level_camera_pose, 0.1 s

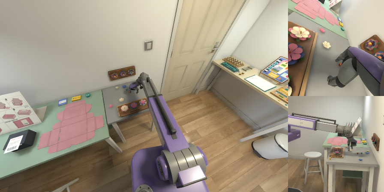R -108 751 670, 1 100 -1, -99 1 12, 31, tips 15 13 122, 15 82 123, 6 36 86, -9 31 78, -18 32 70. Base. Camera 816, 0 77 64, 100 0 0
R473688417501600499401501512031t500500500i500500500m500500500r500500500l500500500 B500500500

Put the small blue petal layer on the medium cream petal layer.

R465688426500600500404500529031l500500501
